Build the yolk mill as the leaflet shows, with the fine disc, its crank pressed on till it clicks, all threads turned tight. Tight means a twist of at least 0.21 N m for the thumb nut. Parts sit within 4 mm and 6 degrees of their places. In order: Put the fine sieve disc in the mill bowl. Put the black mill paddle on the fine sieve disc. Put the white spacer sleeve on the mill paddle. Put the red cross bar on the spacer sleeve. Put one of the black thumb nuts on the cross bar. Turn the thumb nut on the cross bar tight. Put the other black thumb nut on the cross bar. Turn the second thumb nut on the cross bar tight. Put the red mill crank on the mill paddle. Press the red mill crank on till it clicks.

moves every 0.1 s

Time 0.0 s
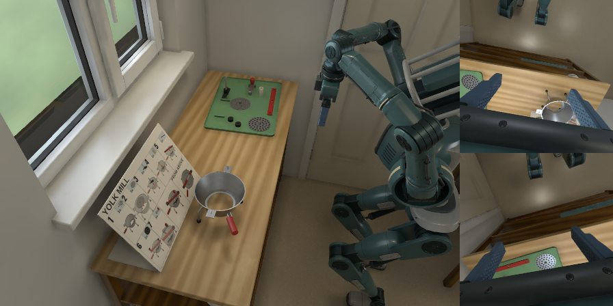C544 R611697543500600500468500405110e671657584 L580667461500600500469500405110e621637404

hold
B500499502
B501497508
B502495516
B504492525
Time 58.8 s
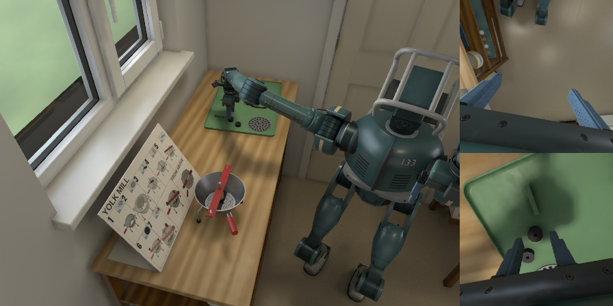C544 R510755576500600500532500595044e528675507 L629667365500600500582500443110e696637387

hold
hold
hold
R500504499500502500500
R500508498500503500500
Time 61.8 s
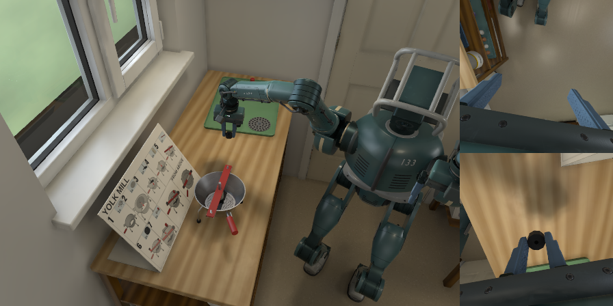C544 R507724500500600500401500511028e563645455 L629667365500600500582500443110e696637387

R499485438500457499500
R499486441499459499500
R498487446499463500500
R499491455499469500500
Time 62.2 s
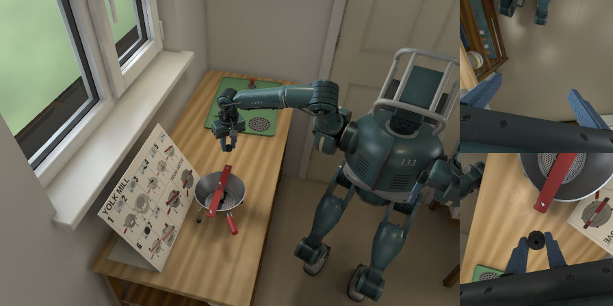C544 R506717476500600500411500454028e574643450 L629667365500600500582500443110e696637387

R499496465500476500500
R499503480500486500500
R499508492
R500507499499499500500
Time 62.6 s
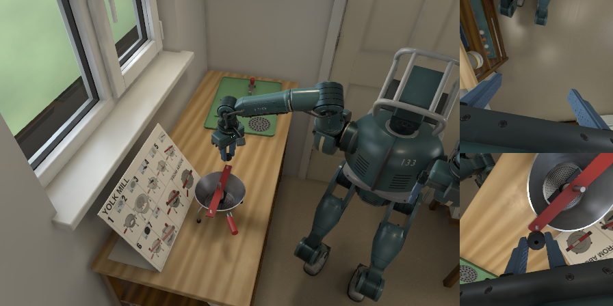C544 R505718466500600500424500435028e576643449 L629667365500600500582500443110e696637387

hold
R500501500
hold
hold
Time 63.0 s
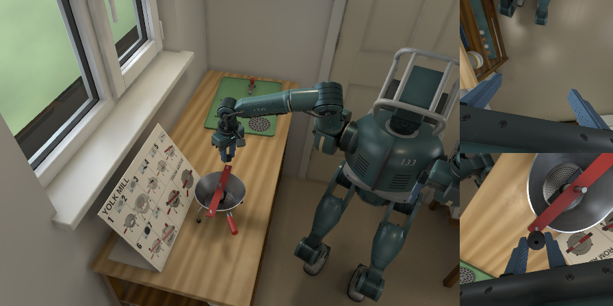C544 R505719466500600500425500434028e576643449 L629667365500600500582500443110e696637387

hold
R500504500
R500510500
R500514500
R499515500
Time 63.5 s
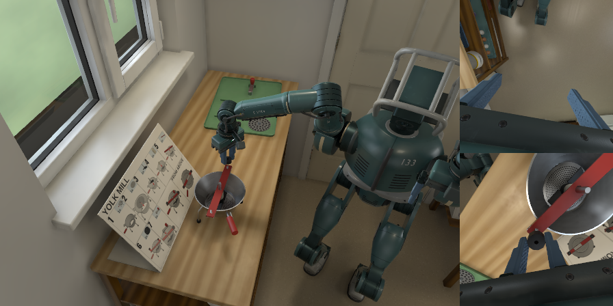C544 R505721466500600500424500434028e575644448 L629667365500600500582500443110e696637387

R500513500
R500511500
R500509500
R500508500
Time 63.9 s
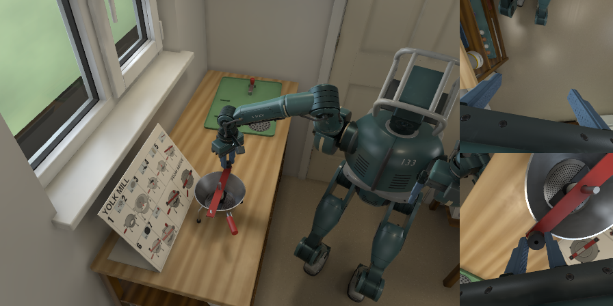C544 R505727466500600500424500434028e573645448 L629667365500600500582500443110e696637387

R500507500
R500505500
R500503500
hold
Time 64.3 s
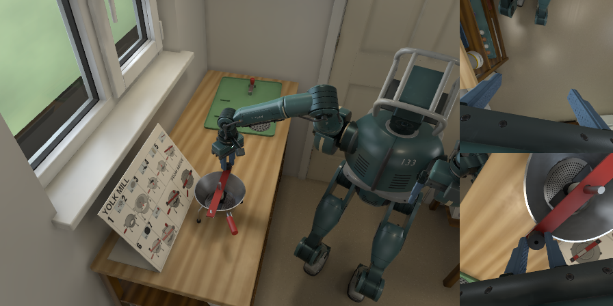C544 R505729466499600500424499434028e573645448 L629667365500600500582500443110e696637387

hold
R500501500500514499500
R500501500500529500500
R500502500500544500500
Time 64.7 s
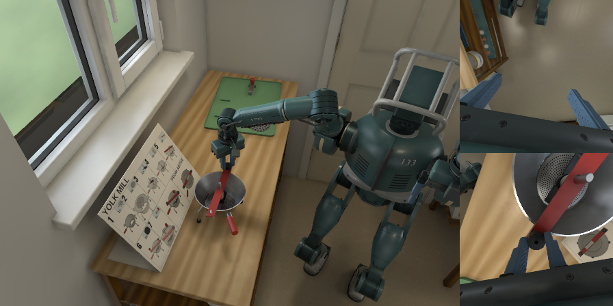C544 R505729466500600500410499457028e573647445 L629667365500600500582500443110e696637387

R500502500500553500500
R500502500500558500500
R501502499500559500500
R501502499500558501500
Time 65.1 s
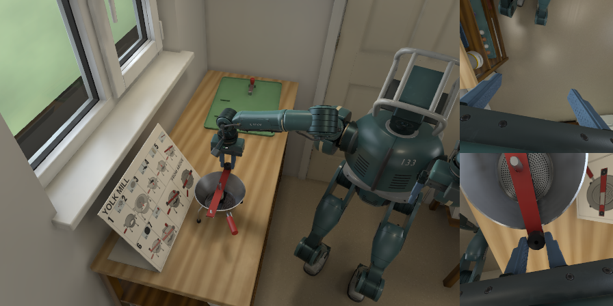C544 R505729466500600500403500526028e572655437 L629667365500600500582500443110e696637387

R501502499500558501500
R500502499500559501500
R500502499500559501500e498517488
R500502499500559501500
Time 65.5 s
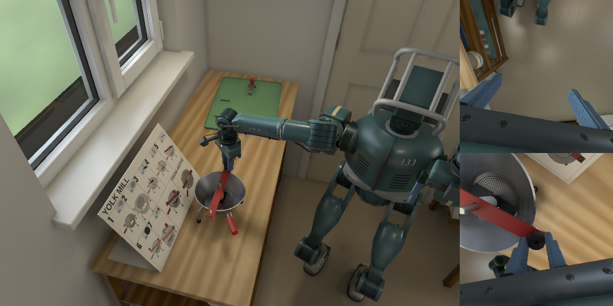C544 R505729466500600500464500593028e571662431 L629667365500600500582500443110e696637387

R500502499500559501500
R500502499500559501500
R500503499500558501500
R500503499500558501500
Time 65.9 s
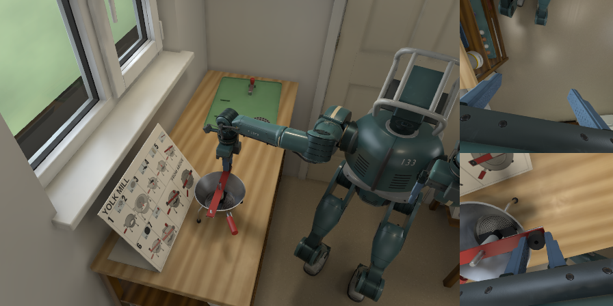C544 R505729466500600500535500594028e570669427 L629667365500600500582500443110e696637387

R500503499500559501500e498515493
R500503499500559500500
R500503499500559500500
R500503499500558501500
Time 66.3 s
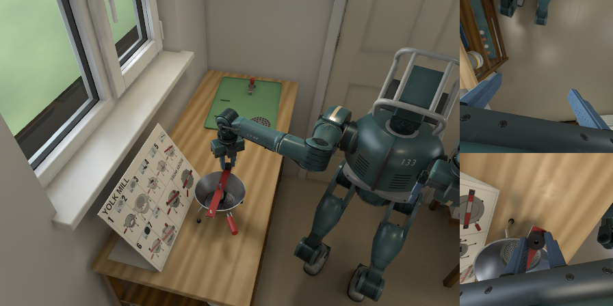C544 R505729466500600500596500527028e569676425 L629667365500600500582500443110e696637387

R500503499500558501500
R500503499500559501500e498513496
R500503499500559501500
R500503500500559501500
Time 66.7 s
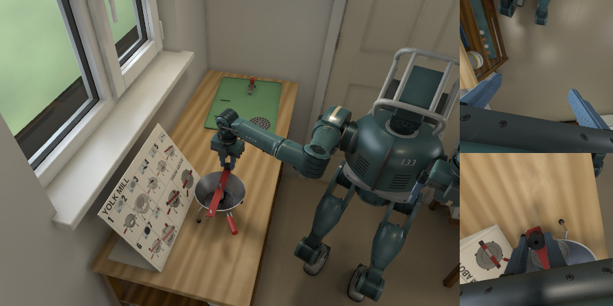C544 R505729466500600500585500447028e567681423 L629667365500600500582500443110e696637387

R500503500500557501500
R500503500500549501500
R500503500500539501510
R500503499500523501508
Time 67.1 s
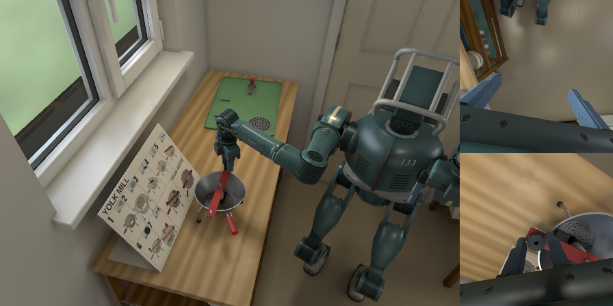C544 R505729466500600500536500407038e566686422 L629667365500600500582500443110e696637387

hold
hold
R500500501500498500500
R500500500500487500500e502494501
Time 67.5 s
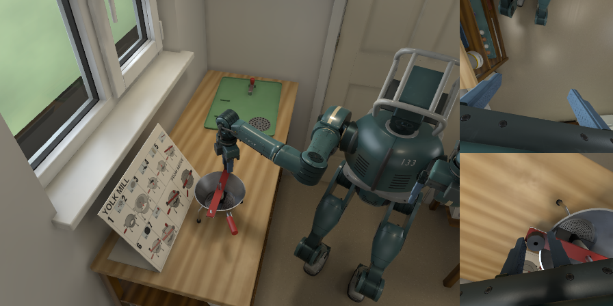C544 R505730466500600500536500407036e566687422 L629667365500600500582500443110e696637387

R500500500500472500500
R500499500500457500500
R500500501501447499500
R500500500500443499500
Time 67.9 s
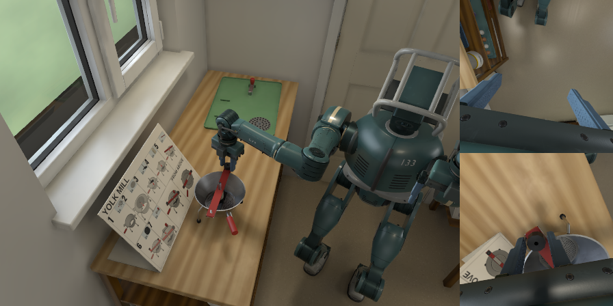C544 R505730466500600500585500447036e567683423 L629667365500600500582500443110e696637387

R500500499500442500500e504485503
R500499500500442500500
R500499500500442500500
R500500500501442499500
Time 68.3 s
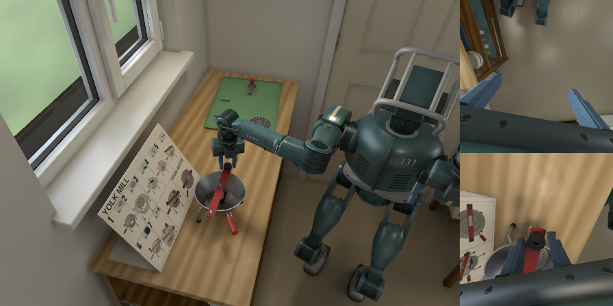C544 R505729466500600500596500527036e568677424 L629667365500600500582500443110e696637387

R500500500501442499500e504485505
R500500500500442500500
R500499500499442500500
R500500500500442500500
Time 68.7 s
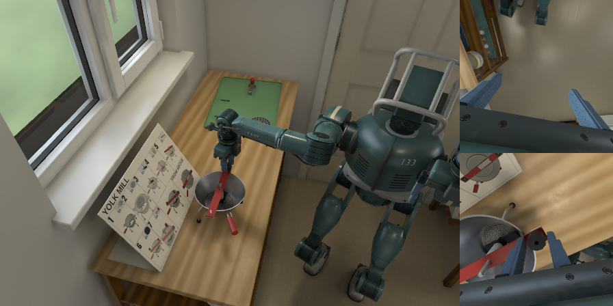C544 R505729465500600499545501589036e570671426 L629667365500600500582500443110e696637387

R500500500501442500500e504483508
R500500500501442499500
R500499500500442499500
R500500500500442499500
